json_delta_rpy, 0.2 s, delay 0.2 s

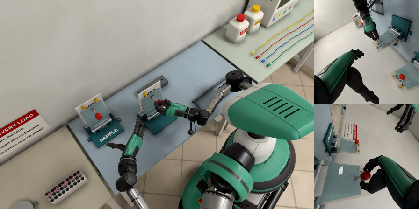R 502 58 188, 95 -18 -25, 28 85 45, 35, tips 15 22 124, 23 72 125, 6 72 125, -10 40 65, -22 40 58. L 468 327 327, 95 -18 -25, 19 98 1, 96, tips 15 27 114, 21 -121 115, 4 -122 115, -13 -122 112, -28 -117 92. Base. Camera 79 531 1201, 36 -38 -85, -76 -65 -3

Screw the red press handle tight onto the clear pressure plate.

{"right": {"position": {"x": 0.3, "y": -0.1, "z": 0.8}, "rotation": {"roll": -20.8, "pitch": 5.1, "yaw": 4.6}, "grip": 0.37, "little": {"little_x": -0.3, "little_y": -1.2, "little_z": 1.0}}}
